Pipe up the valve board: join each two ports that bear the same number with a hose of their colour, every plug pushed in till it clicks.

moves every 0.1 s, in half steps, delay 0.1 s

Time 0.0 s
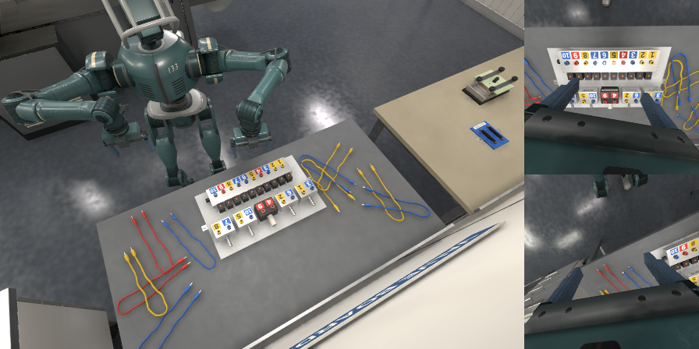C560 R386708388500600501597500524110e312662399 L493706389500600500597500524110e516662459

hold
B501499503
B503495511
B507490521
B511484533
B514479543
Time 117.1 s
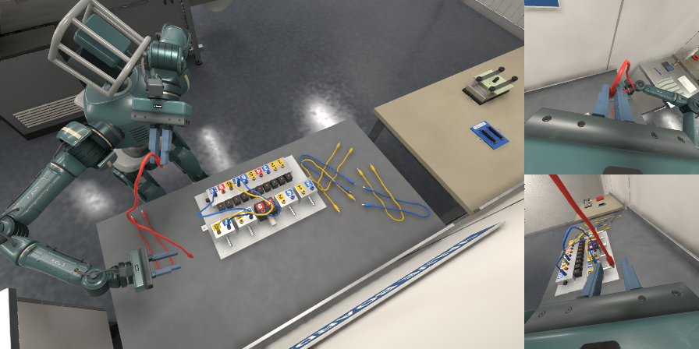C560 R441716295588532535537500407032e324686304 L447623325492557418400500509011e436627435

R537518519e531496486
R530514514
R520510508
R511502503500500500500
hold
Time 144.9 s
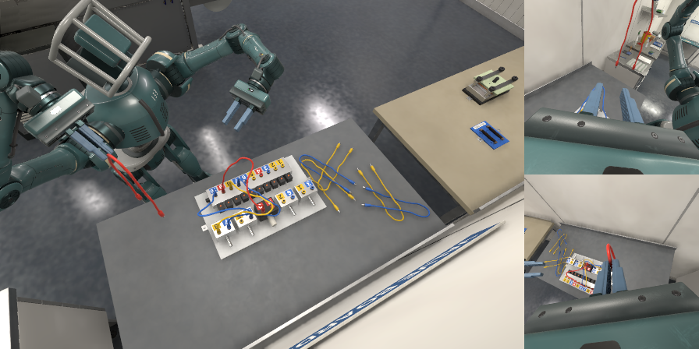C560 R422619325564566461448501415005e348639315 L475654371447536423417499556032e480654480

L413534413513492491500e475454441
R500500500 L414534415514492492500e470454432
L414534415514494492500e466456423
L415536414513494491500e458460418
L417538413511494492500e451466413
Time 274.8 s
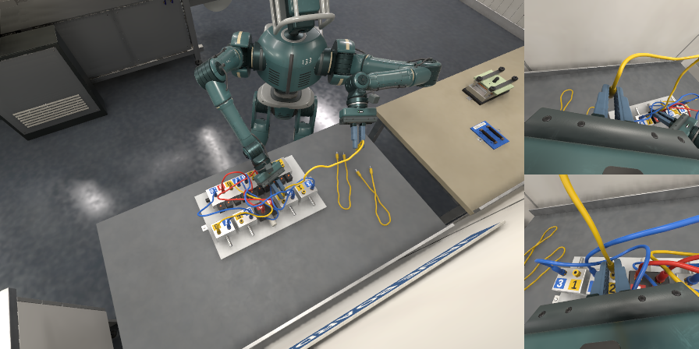C560 R525741360556556439426500432011e458658435 L583684380504550413400500496011e651666453

R503506501e502504499
Re500502500
hold
hold
hold
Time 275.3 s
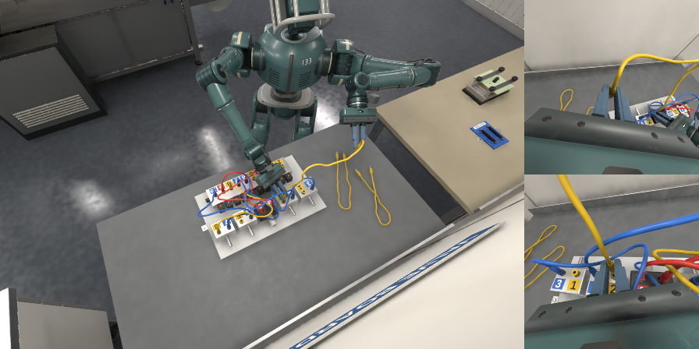C560 R526742360556556439426500432011e458658434 L583685380504550413400500496011e651666453

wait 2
R501504502
R502510504499500498500
R505512504
R501512502
R500514500e500510496
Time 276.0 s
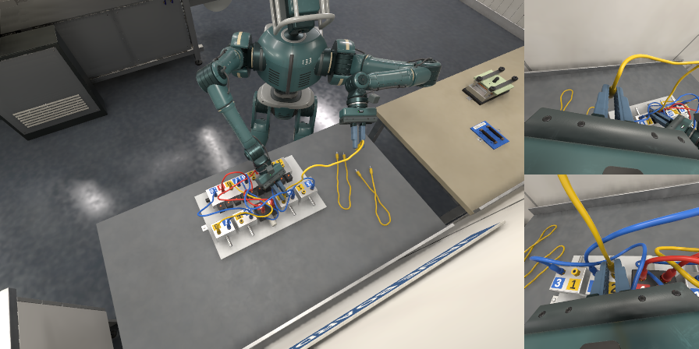C560 R526744361556556439427500432011e459660434 L583685380504550413400500496011e651666453

R500518500e499514494
R502522499e501516493
R500528500501500502500e502520492
R500538500505500504500e505520493
R500546500e509524491
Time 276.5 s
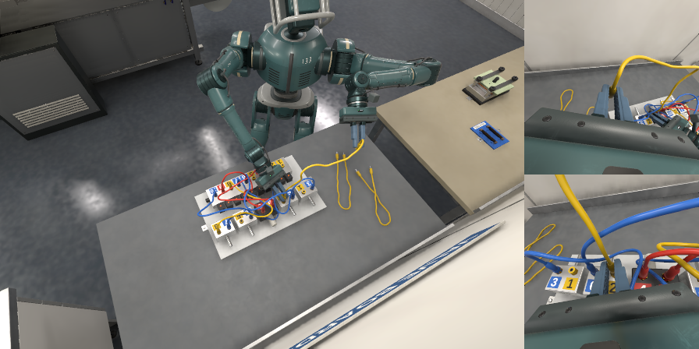C560 R526747360556555438426500432011e459663433 L583684381504549413400500496011e651666453

R500544500507500505500e509522491
R500550500e509524491
R500556500e509526491
R500560500e506532490
R500546500e503520494
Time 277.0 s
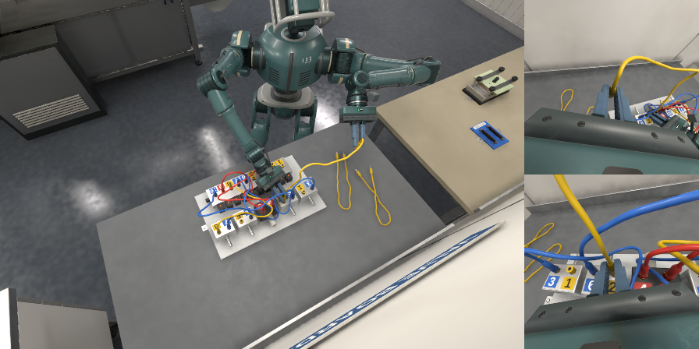C560 R526748360556554438426499432011e458664432 L583684381504549413400500496011e651666453

R501522502507500505500e504504498
R499508503506500503500e503494501
R499496503504500503500
R499494503503500501500
hold
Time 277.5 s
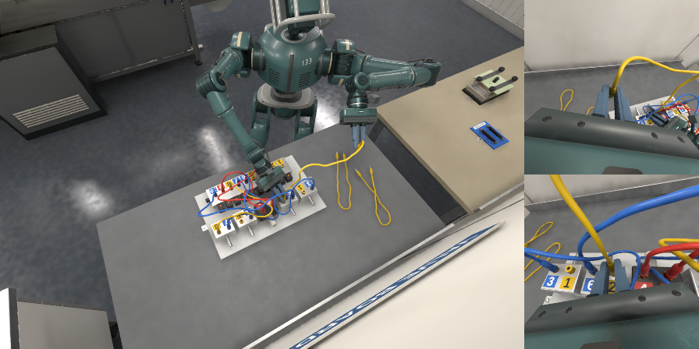C560 R526748360556555438426500433011e457664432 L583685380504550413400500496011e651666453

hold
hold
R499494503
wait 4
R499496503500500500512 L476498510500498500500
R497496504 L447498519500496500500
R491492509 L414496530499494498500
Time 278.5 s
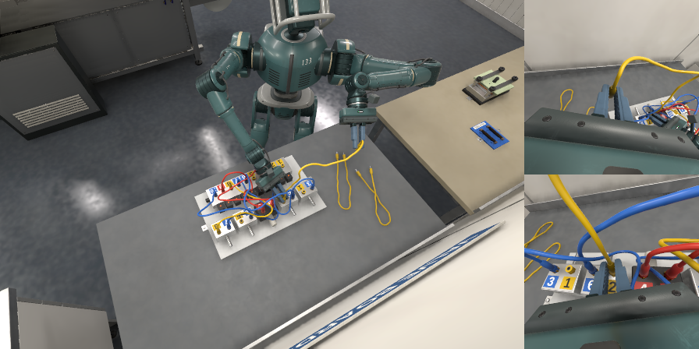C560 R526748360556556439426500433017e457664432 L582684381504550413400499495011e650665452

R483484516 L394496536500492500500e402440430
R476470522501498502500 L381496541500490500500e379434431
R468454526501494502500 L380494543500490500500e366440440
R465440523504490503500 L380496543500492500500e361444456
R465424519505486504500 L380496543501492502500e357434483
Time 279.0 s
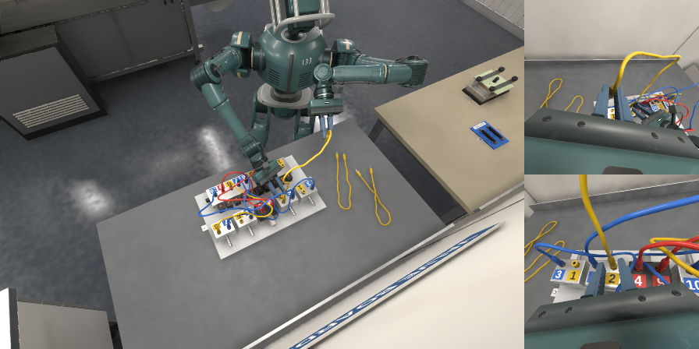C560 R520740366557557440428500431023e448657439 L552683391512549414401500487011e617648433

R457412514506482506500 L382504542500492500500e353428508
R448402509506478506500 L386512541500492500500e353434526
R438396503505476504500 L401544535500494500500e368470516
R436398503505474504500 L422578528500496500500e388512494
R436398503506472506500 L456606515502498499500e415540477
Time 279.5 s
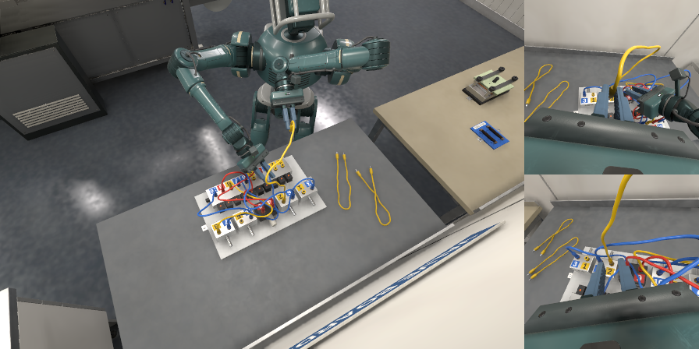C560 R507716368564562454441500419023e427659451 L524689401518549415402500479011e581638435

R438398503503470505500 L482618505e442550472
R445394502501466502500 L496622502501500502500
R458394502500462496500 L499620503
R485404501498456488500e530504471 L500618500
R513420502495452478500 L500616500e461578473
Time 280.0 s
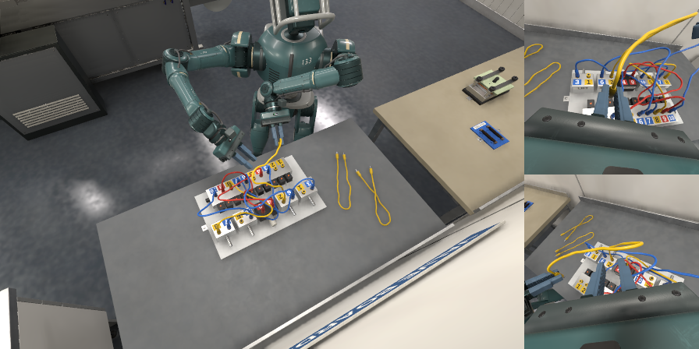C560 R493688368574562475467500405023e426661451 L520719403519549415402500478011e568653428

R535440502494454472500 L500612500
R544458502496460471500 L500602500
R539474502498470476500 L500578500
R528484501500480484500 L501550502e493544490
R514494501500490491500 L501526502e503538489
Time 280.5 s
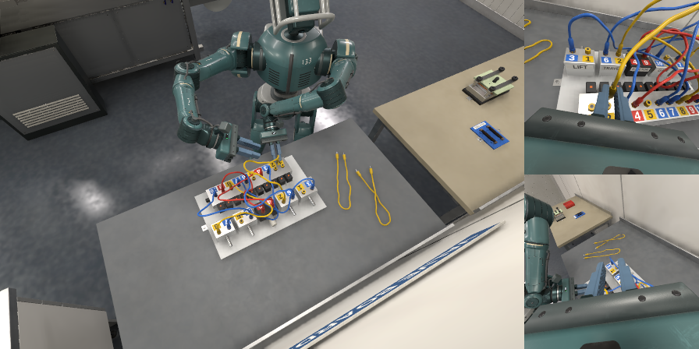C560 R501676368590544500500500400023e436666441 L520743402519549415402500478011e561667424

L500510500e509526491
Le508514494
hold
hold
hold
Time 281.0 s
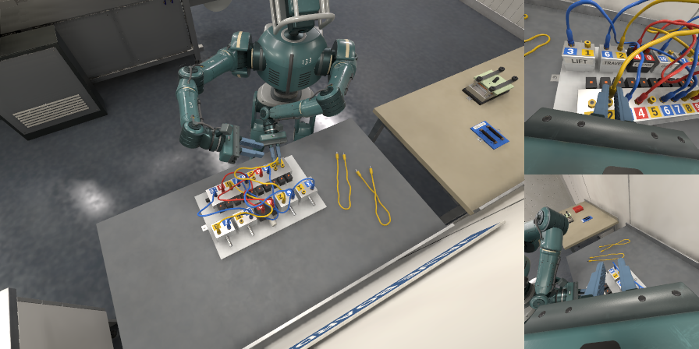C560 R503675368591541504504500400023e439667439 L520746403518550415402500479011e562673422

hold
hold
hold
hold
hold
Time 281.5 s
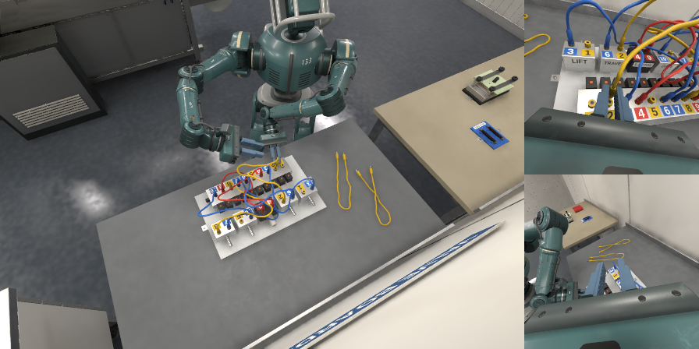C560 R503675368591541504504500400023e439667439 L520746403518550415402500479011e562673422

hold
hold
hold
hold
hold
L497506499
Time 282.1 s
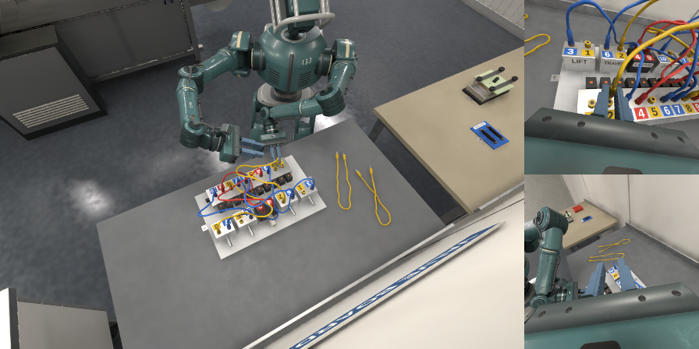C560 R503675368591541504504500400023e439667439 L520746403518550415402500479011e562673422

L494510497501500497500
L495514498
L496516502
L498518501
L500518500
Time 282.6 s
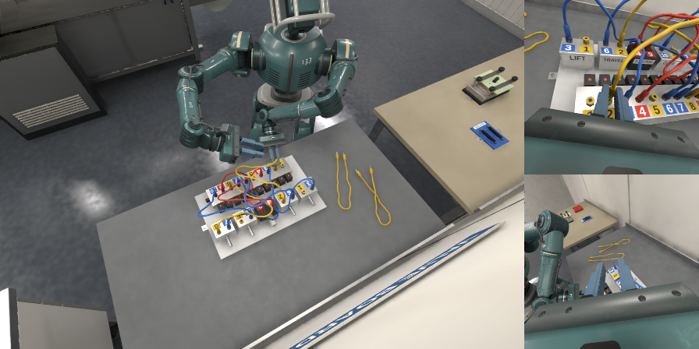C560 R503675368591541504504500400023e439667439 L519750402519550415402501479011e561675423

L502522499501500502500
L500528500503500501500e506524494
L500534500505500502500e510534493
L502538499507500501500e511536492
L502542499510500502500e506530494
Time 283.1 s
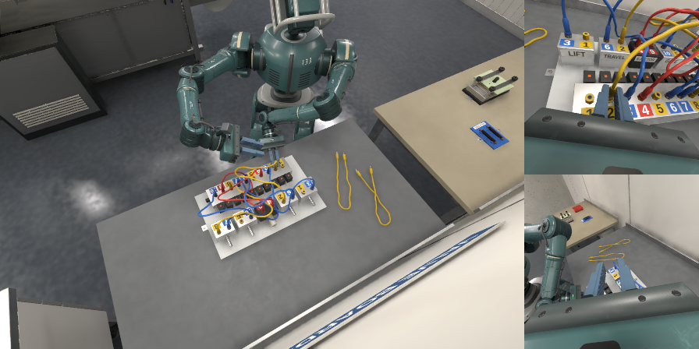C560 R503675369591541504504499400023e439668439 L519753402519548415402500478011e561680422

L502540499e505522497
Re500500500 L502544499e504524500
L502546499
L502536499
L502524499512502501500
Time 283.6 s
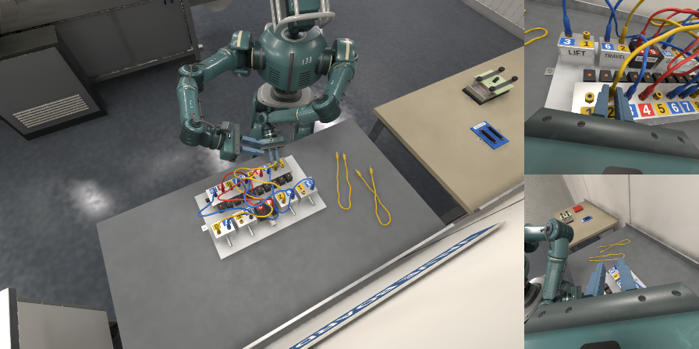C560 R503675369591541504504499400023e439667439 L519754402520547414403500478011e561682422

L500510500
L500498500507502501500
L500496500
hold
hold
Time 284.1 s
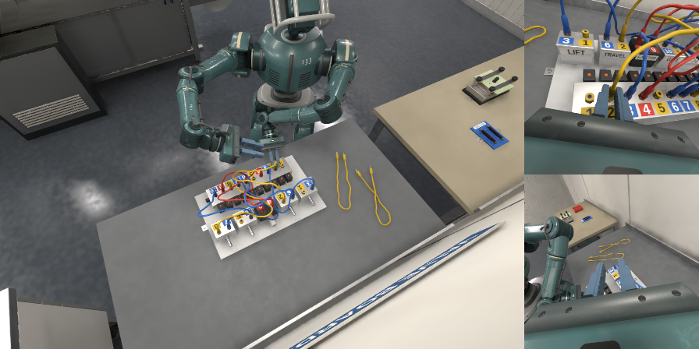C560 R503675368591541504504500400023e439667439 L519754402519550415402501479011e562681421

hold
L501496502
L501496502500500500510
L501498502
L500498504
L498496513
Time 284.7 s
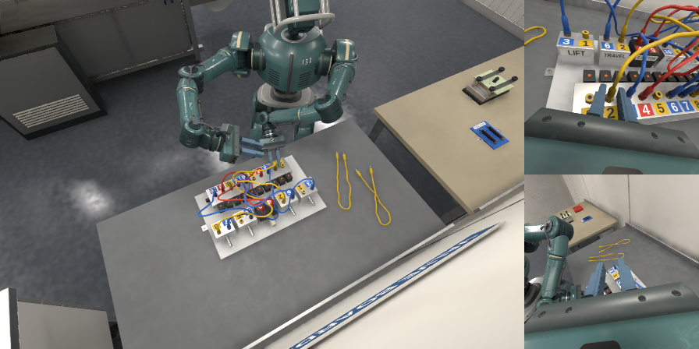C560 R503675369591541504504500400023e439667439 L519753402519550415402501479021e562681421

L494486523501500502500
L494468531504500503500
L494450531508500502500
L493430522515500503500
R500500500 L498412513522500504500e539422504
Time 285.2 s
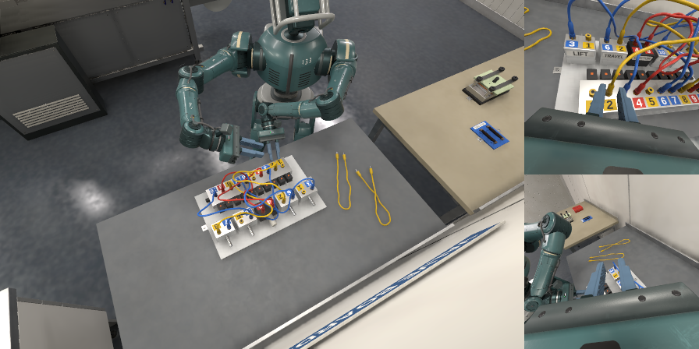C560 R503675368591541504504500400023e439667439 L518745409518554417402500479021e562678422

L499394507525500505500e549404510
L498382505523502506500e553398519
L499378503522504504500e557406526
L500376500522504504500e559426525
L503376501522504504500e558448519
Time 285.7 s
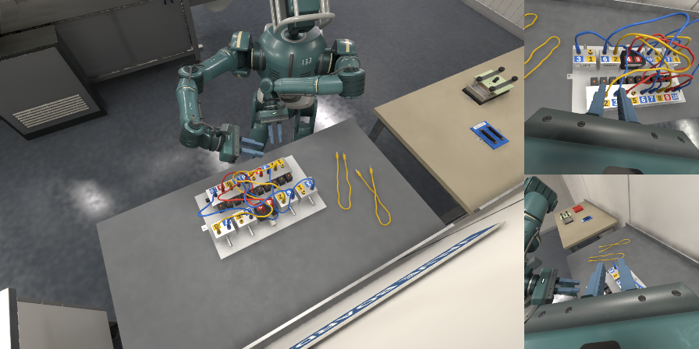C560 R502675368591541504504500400023e439667439 L517716410514570430402500481021e575655425

L510378502523504506500e557460517
L540394506528504506500e576472514
L571416510534506504500e601470523
L602456513534506504500e622488521
L620490517532506505500e634518517
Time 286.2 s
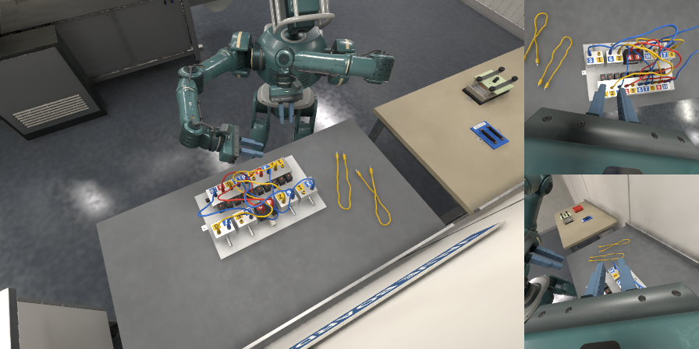C560 R502675368591541504504500400023e439667439 L527689412507587450401500485021e595644430

L626520519533506503500e635546514
L626534519535506502500e627558521
L622548521538506503500
L619558523540506503500
L614570523542506502500
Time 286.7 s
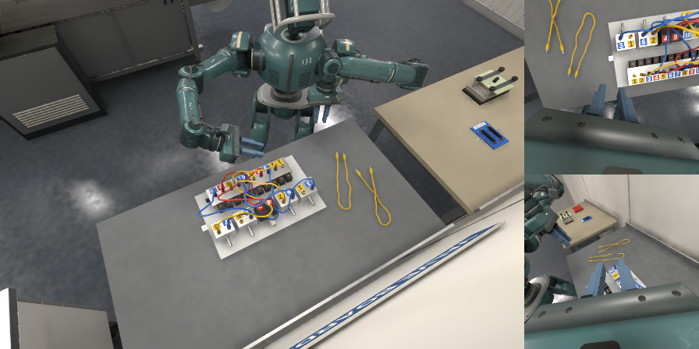C560 R502675368591541504504500400023e439667439 L559695417501598479400499491021e629655436

L607576522544506502500
L602582521546506501500
L597586521547506500500
L593590521546506501500
L585592518543506500500e532546535
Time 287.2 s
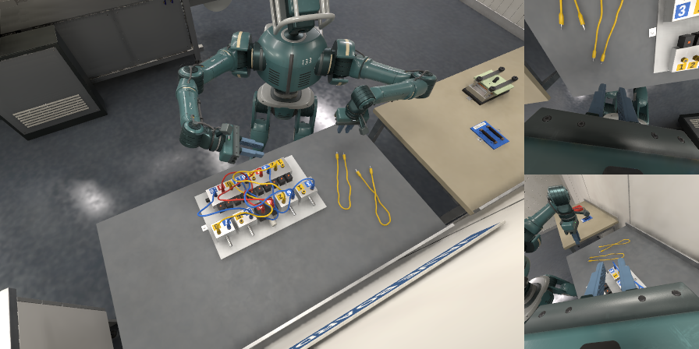C560 R503675368591541504504500400023e439667439 L586716423499598520400500496021e650675447

L572602516538506500500e518538522
L554608512533504498500
L534612509527504499500
L517608507520504499500
L506592503512502501500
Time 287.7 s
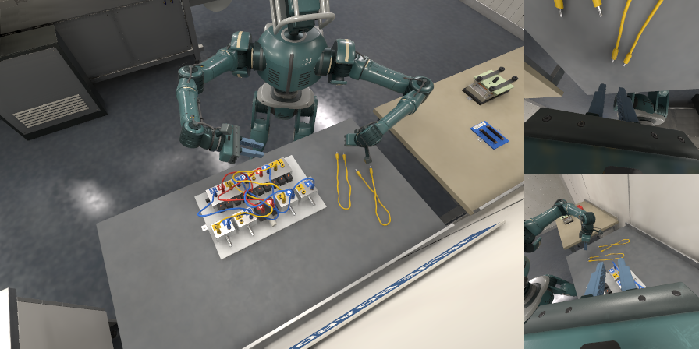C560 R503675368591541504504500400023e439667439 L601743427500587550400500501021e655686452

L501570502506500499500
L500540500504500500500
L500518500
hold
L497502499
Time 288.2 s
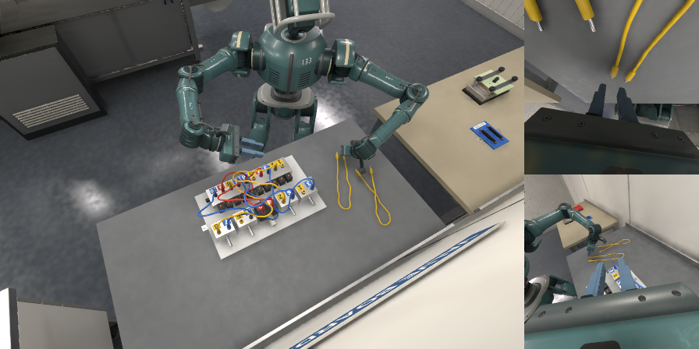C560 R502675368591541504504500400023e439667439 L602756427500584554400500501021e652691449

L499500498
hold
hold
hold
L498518501502500499500
L497536499504498500500
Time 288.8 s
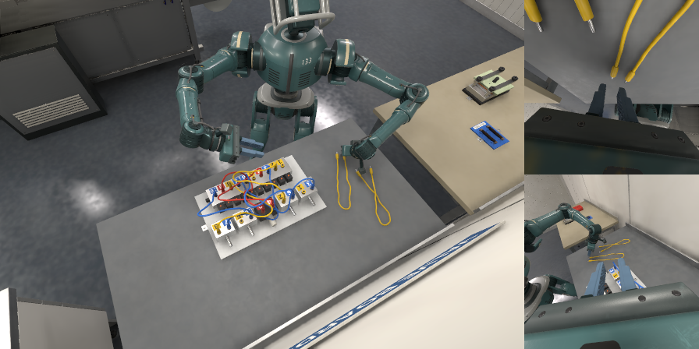C560 R503675368591541504504500400023e439667439 L601757427500584554400500501021e652691449

L499548498
L499546498503498501500
L500536500e494506492
L500522500
hold
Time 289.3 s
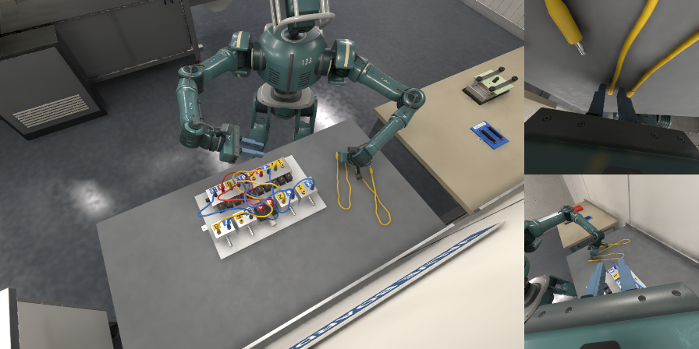C560 R503675368591541504504500400023e439667439 L601767427499582557400499500021e650695446

L500502500
hold
hold
R500500500500500500509 L500502500500500500479
hold
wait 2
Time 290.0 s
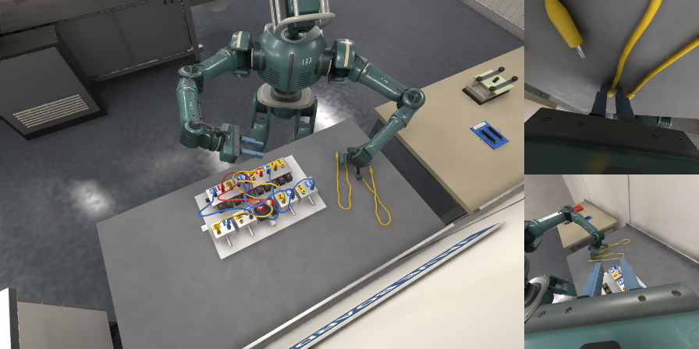C560 R503675369591541504504500400032e439667439 L601767427500582557400500500013e650695446

hold
hold
L498494501
L498480501
L498458501496500500500
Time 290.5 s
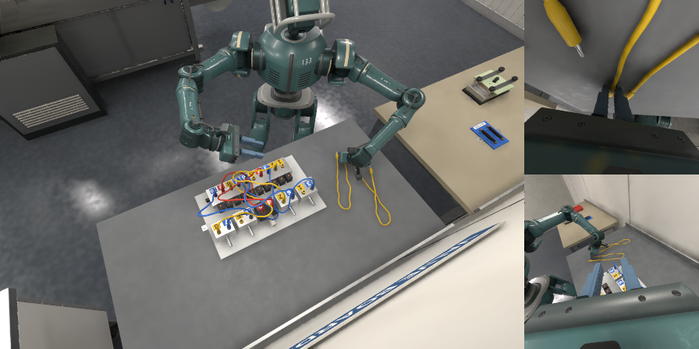C560 R502675368591541504504500400032e439667439 L601766427500582557400500500011e650694446

R500500500 L497438499491500500500
L494428497484500500500
L493424495475502500500
L490420494468502499500
L487418493466502500500
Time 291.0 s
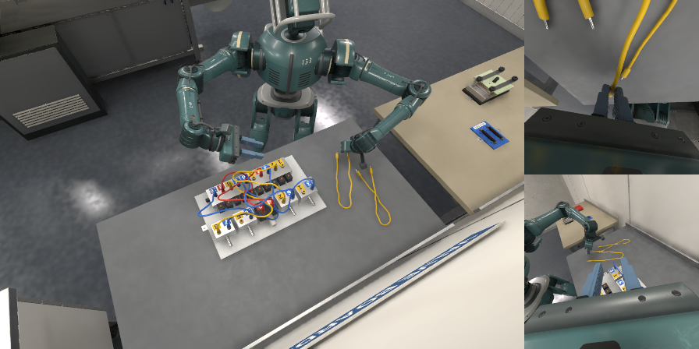C560 R502675368591541504504500400032e439667439 L599748426500592540400500501011e655688453

L486414491464502501500
L485410490460502501500
L485404490457500500500
L484398491457500500500e506466520
L484392491457502500500e504464516
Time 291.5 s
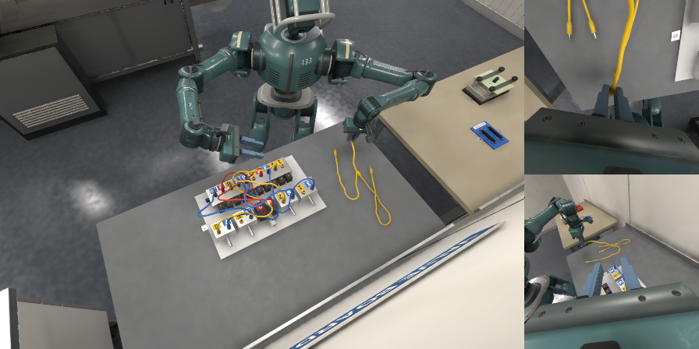C560 R503675368591541504504500400032e439667439 L596723423500600505400500502011e658681460

L483390489457502500500e500466509
L483384489456502503500e497466506
L481378490456502503500
L482374492458502502500
L482372492462502500500
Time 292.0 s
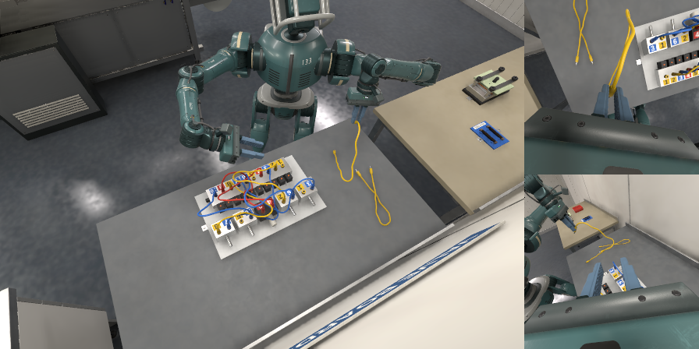C560 R503675368591541504504500400032e439667439 L591692421499594466400500504011e657671460

R505502504502498499500 L482370492464502501500
R515504510502492495500 L481370494465502503500e476442493
R527508522500484491500 L481366494467502502500e477432508
R537512530501478488500 L481366494469502501500e475424520
R535514531502478487500 L481366494469502501500e472430520
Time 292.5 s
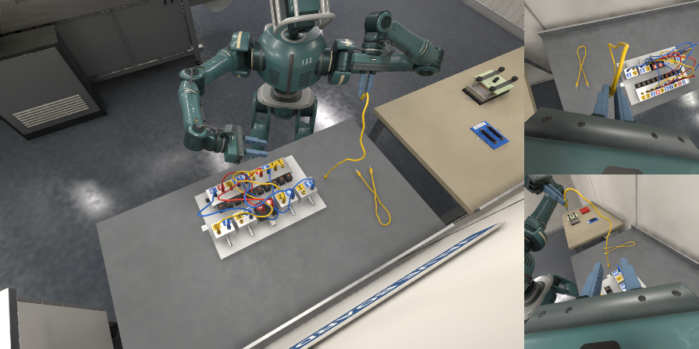C560 R506676372592537511512500401032e439668438 L587661419497581441400500505011e652658459

R527510524502484490500 L481364494468502504500e468438512
R515506515502490495500 L482368496470502503500e464444505
L482372496471502502500e463448506
L486392496474500502500
L491424496480500501500
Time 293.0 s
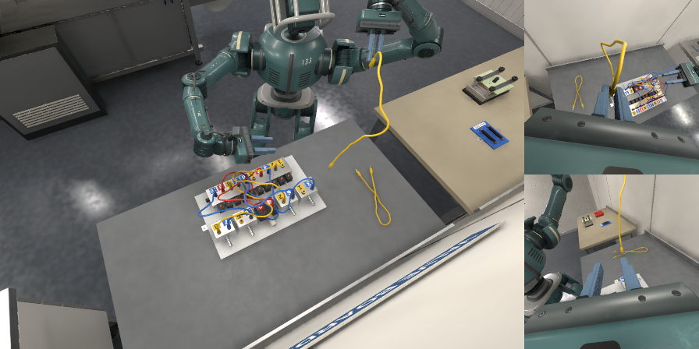C560 R511678376593531521522500403032e441672436 L582627418494563423400500507011e643642462

L496458497
L499482498496500500500
hold
hold
L500502500
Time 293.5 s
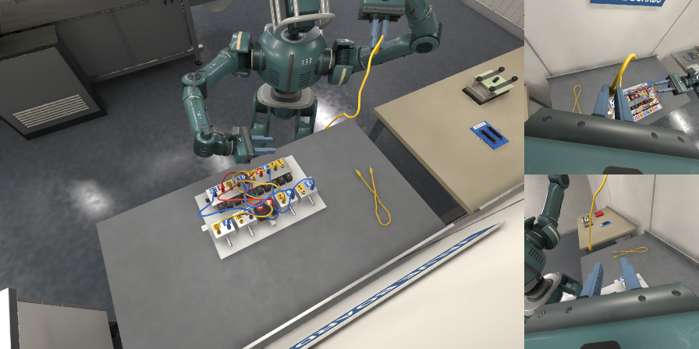C560 R511678376593531521522500403032e441672436 L581618418494557418400500507011e639638463

hold
hold
L500502500
hold
hold
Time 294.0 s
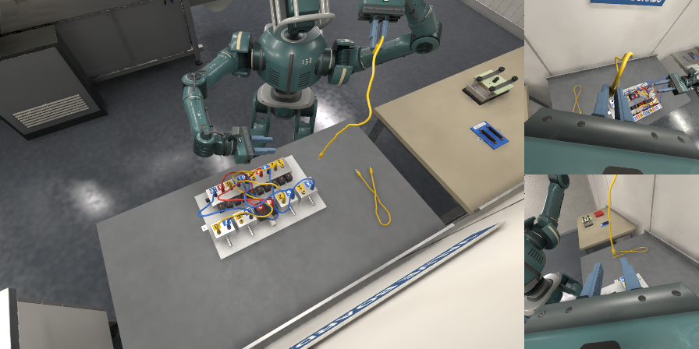C560 R511678376593531521522500403032e441672436 L581619418494558418400500507011e640638463

hold
hold
hold
hold
hold
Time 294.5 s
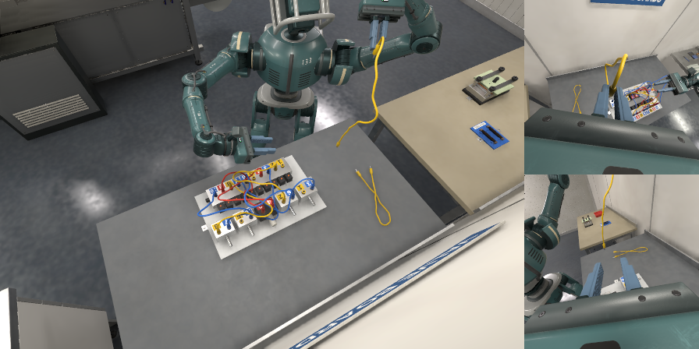C560 R511678376593531521522500403032e441672436 L581619418494558418400500507011e640638463

hold
hold
hold
hold
hold
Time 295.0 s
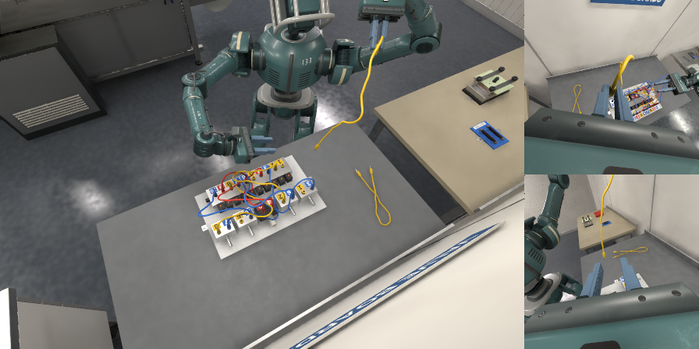C560 R511678376593531521522500403032e441672436 L581619418494558418400500507011e640638463

hold
hold
hold
hold
hold
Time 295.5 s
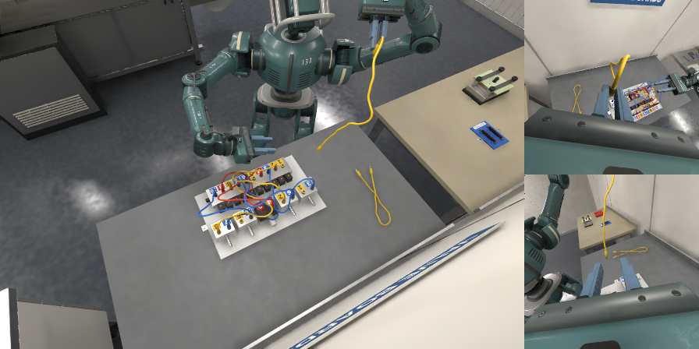C560 R511678376593531521522500403032e441672436 L581619418494558418400500507011e640638463

hold
hold
hold
hold
hold
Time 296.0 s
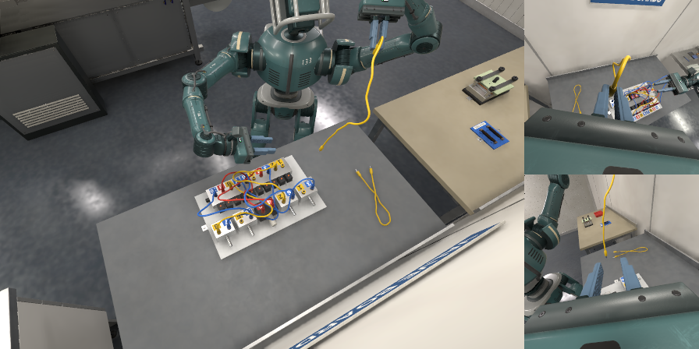C560 R511678376593531521522500403032e441672436 L581619418494558418400500507011e640638463

hold
hold
hold
hold
hold
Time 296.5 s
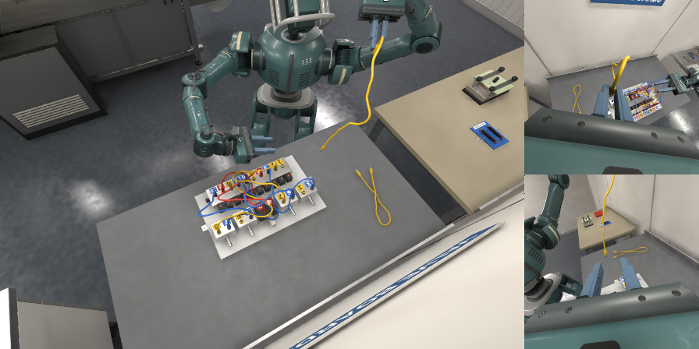C560 R511678376593531521522500403032e441672436 L581619418494558418400500507011e640638463

hold
hold
hold
hold
hold
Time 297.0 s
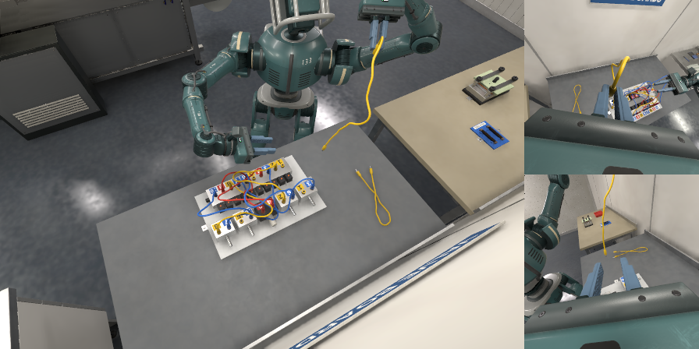C560 R511678376593531521522500403032e441672436 L581619418494558418400500507011e640638463

hold
hold
hold
hold
hold
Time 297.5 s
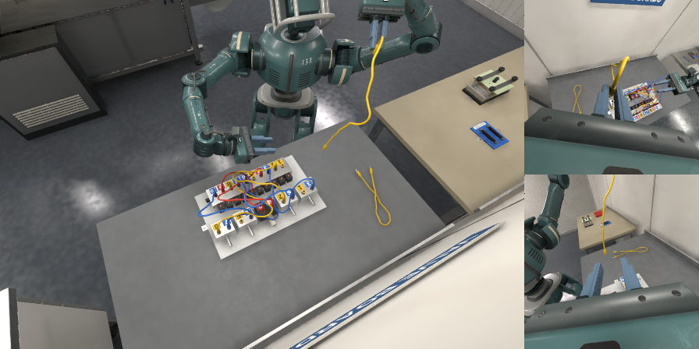C560 R511678376593531521522500403032e441672436 L581619418494558418400500507011e640638463

hold
hold
hold
hold
hold
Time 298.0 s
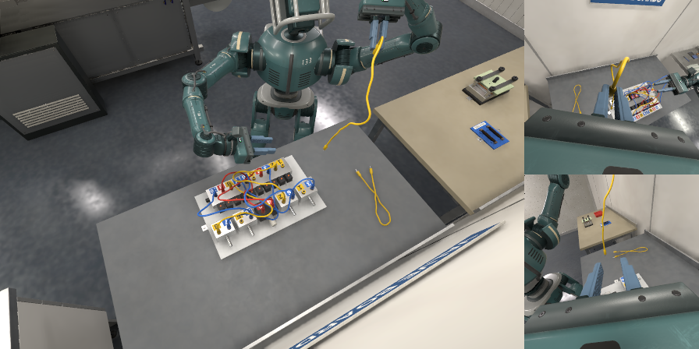C560 R511678376593531521522500403032e441672436 L581619418494558418400500507011e640638463

hold
hold
hold
hold
hold
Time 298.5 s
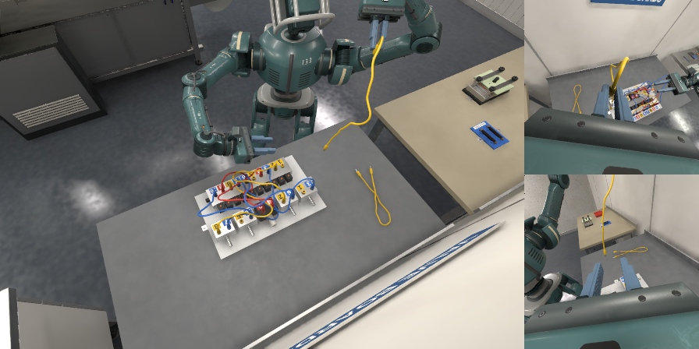C560 R511678376593531521522500403032e441672436 L581619418494558418400500507011e640638463

hold
R504502503500502500500
R518512513497506504500
R536522526498510510500
R560534545498516517500
R578546556498522522500
